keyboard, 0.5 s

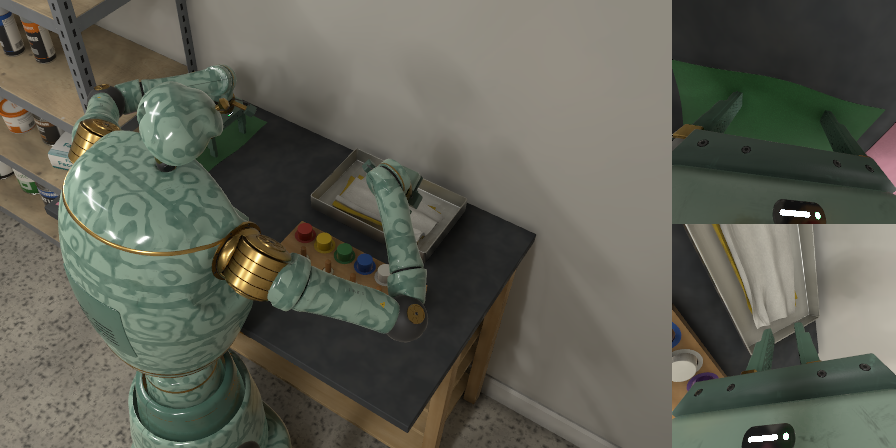R 174 1266 1193, 32 82 47, 46 -57 68, 30. L -302 1400 1558, 1 100 -1, -58 0 -82, 110. Base. Camera 1413, 0 75 66, 100 0 0

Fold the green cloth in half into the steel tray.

L> d9 s7
